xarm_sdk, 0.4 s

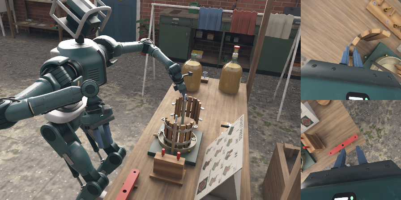R 364 -416 319, 35 -19 -92, -35 -94 6, 32. L 525 371 170, 36 20 -91, 44 -90 -2, 12. Base. Camera 735 -1113 913, -25 85 -46, 95 31 5
right.set_servo_cartesian([364.3, -415.6, 318.7, 176.0, -23.3, -18.8])
right.set_gripper_position(245)
left.set_servo_cartesian([525.4, 371.2, 169.6, -178.7, -24.6, 25.7])
left.set_gripper_position(91)
base.move(0.0, 0.0, 0.0)

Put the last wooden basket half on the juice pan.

right.set_servo_cartesian([364.1, -415.8, 318.9, 176.0, -23.3, -18.9])
left.set_servo_cartesian([526.3, 359.1, 254.8, -179.0, -25.0, 25.9])
left.set_gripper_position(4)
base.move(0.0, 0.1, 0.0)
